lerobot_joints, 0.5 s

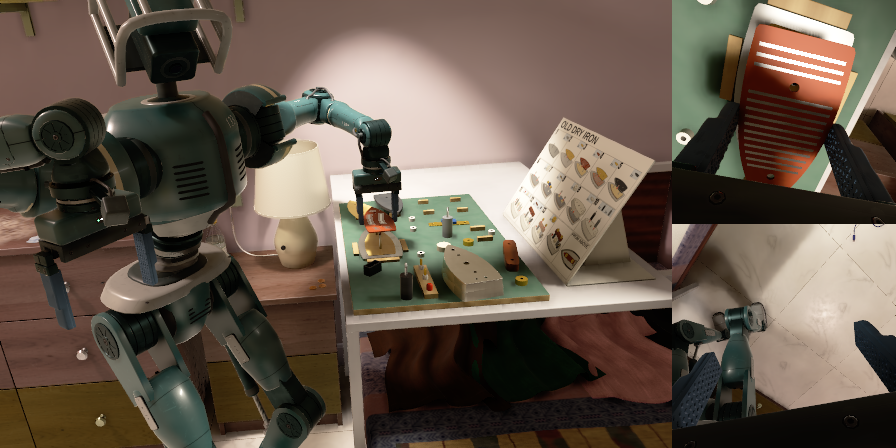R joints 10 107 11 123 -65 97 -145, 307 -370 275, 0 0 -100, 0 -100 0, 110. L joints 101 106 -109 138 -98 86 -19, 247 389 93, 0 0 -100, -77 -63 0, 71. Torso joints 387. Base. Camera 901 -714 603, -53 76 -38, 83 56 -6
{"right_j1.pos": 9.7, "right_j2.pos": 106.6, "right_j3.pos": 10.6, "right_j4.pos": 123.3, "right_j5.pos": -64.9, "right_j6.pos": 97.4, "right_j7.pos": -145.0, "right_grip.pos": 100, "left_j1.pos": 100.8, "left_j2.pos": 106.2, "left_j3.pos": -109.2, "left_j4.pos": 137.6, "left_j5.pos": -98.4, "left_j6.pos": 86.5, "left_j7.pos": -18.6, "left_grip.pos": 64, "t1.pos": 387.1, "forward.pos": 0.0, "left.pos": 0.0, "turn_left.pos": 0.0}

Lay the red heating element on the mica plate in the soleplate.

{"right_j1.pos": 9.6, "right_j2.pos": 106.6, "right_j3.pos": 10.6, "right_j4.pos": 123.3, "right_j5.pos": -64.9, "right_j6.pos": 97.3, "right_j7.pos": -145.0, "right_grip.pos": 100, "left_j1.pos": 100.0, "left_j2.pos": 106.0, "left_j3.pos": -109.5, "left_j4.pos": 137.5, "left_j5.pos": -99.1, "left_j6.pos": 85.6, "left_j7.pos": -21.3, "left_grip.pos": 61, "t1.pos": 387.1, "forward.pos": 0.0, "left.pos": 0.0, "turn_left.pos": 0.0}
